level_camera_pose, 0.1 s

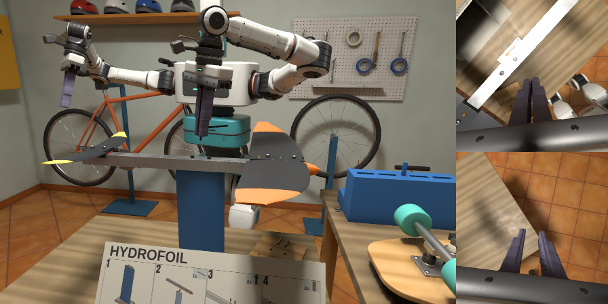R -571 108 980, -18 94 -28, -64 10 76, 24. L -67 144 702, -13 99 6, -69 -13 72, 4. Base. Camera 588, 0 27 96, 100 -1 0
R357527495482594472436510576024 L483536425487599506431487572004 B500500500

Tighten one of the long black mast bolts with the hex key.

R356527495480594473437509577024 L487537419495600501411495544000
